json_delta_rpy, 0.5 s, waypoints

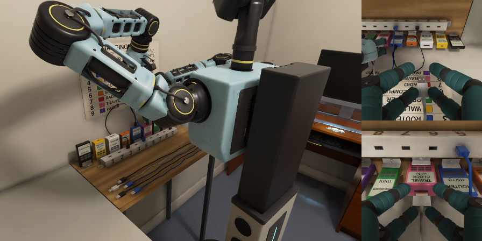R 529 11 118, 39 6 -92, -16 99 -1, 27, tips 19 -22 131, 19 22 131, -19 12 132, -19 -13 132. L 400 170 357, 39 6 -92, -14 99 0, 17, tips 18 17 131, 19 -17 131, -19 -12 130, -19 16 131. Base. Camera -322 557 579, 68 -60 -42, -65 -76 5

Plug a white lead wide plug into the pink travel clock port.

{"right": {"position": {"x": -0.6, "y": -0.2, "z": -6.3}, "rotation": {"roll": -0.1, "pitch": -1.7, "yaw": -0.5}, "index": {"index_x": 0.0, "index_y": -0.1, "index_z": 0.0}, "middle": {"middle_x": 0.0, "middle_y": -16.0, "middle_z": -7.0}, "ring": {"ring_x": 0.0, "ring_y": 16.0, "ring_z": -7.0}}, "left": {"position": {"x": 0.1, "y": 0.7, "z": 0.9}, "rotation": {"roll": 0.3, "pitch": 0.1, "yaw": -0.2}, "grip": 0.16, "thumb": {"thumb_x": 0.0, "thumb_y": 0.2, "thumb_z": 0.1}, "index": {"index_x": 0.0, "index_y": -0.3, "index_z": 0.1}, "middle": {"middle_x": -1.0, "middle_y": 10.1, "middle_z": -4.2}, "ring": {"ring_x": -3.0, "ring_y": -10.1, "ring_z": -4.2}}, "base": {"forward": 0.0, "left": -0.1, "turn_left": 0.0}}
